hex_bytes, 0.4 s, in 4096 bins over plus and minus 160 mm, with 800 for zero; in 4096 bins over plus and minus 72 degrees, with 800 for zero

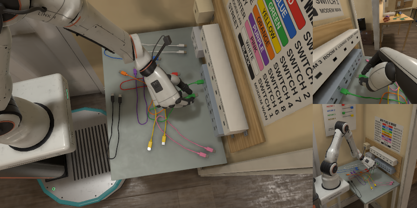R 119 781 301, 67 73 12, 18 0 -98, 1, tips 21 50 176, 23 81 178, 9 64 90, -15 61 80, -31 60 73. Camera 920, -1 95 32, 100 1 0

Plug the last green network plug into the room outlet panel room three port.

A8358B51C7D88107F4FEE800800800800800800800800800800800800800800800
